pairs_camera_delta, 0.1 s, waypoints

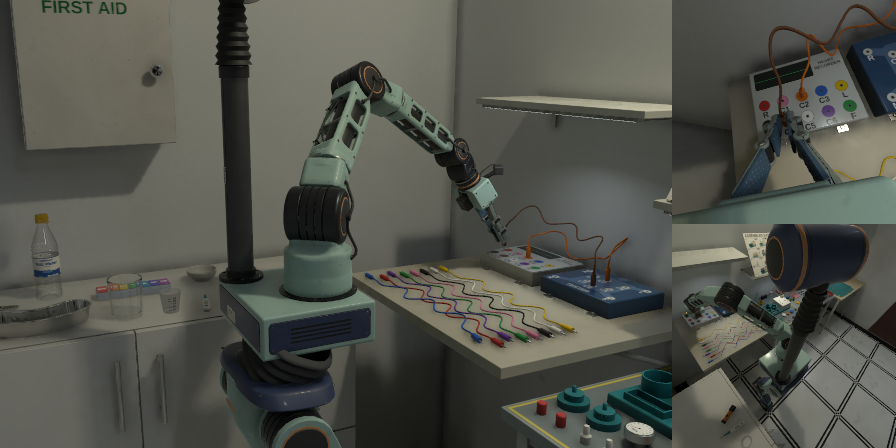R 437 29 1873, 53 74 42, 42 21 -89, 11. Base. Camera 555, 0 -97 -23

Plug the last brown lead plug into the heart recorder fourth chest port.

position x=+0 y=+10 z=+1 grip=-11 | base forward=+0 left=+0 turn_left=+0.0
